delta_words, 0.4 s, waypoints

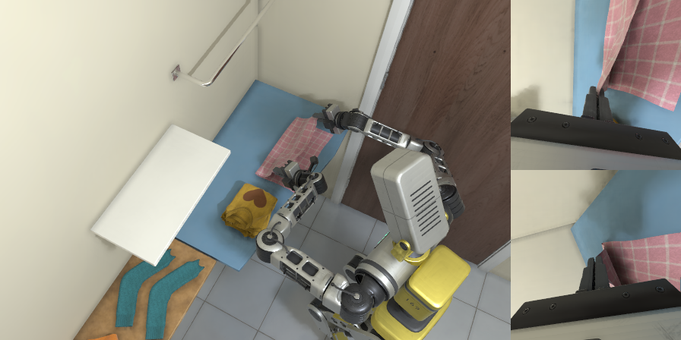R 242 1466 1106, -62 56 55, 41 83 -38, 2. L 79 1468 854, -61 56 56, 41 83 -38, 2. Base. Camera 1554, 0 86 50, 100 0 0

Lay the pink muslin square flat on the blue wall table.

R right 38 down 36 near 20 tipaway 3 ccw 1 tipleft 3 close 2 L right 41 down 37 near 23 tipaway 2 ccw 1 tipleft 3 open 1 B500500500
